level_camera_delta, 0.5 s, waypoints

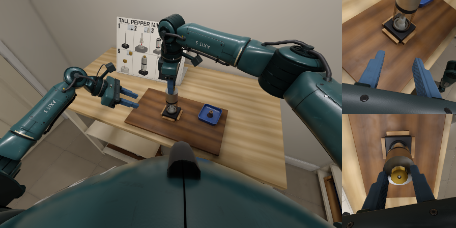R 3 380 429, 0 100 -2, -18 -2 -98, 35. L -145 425 398, 75 65 15, 20 0 -98, 44. Base. Head 4 52. Camera 564, 0 79 61, 100 0 0

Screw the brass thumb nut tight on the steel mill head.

R500500500500394502501 B500500500
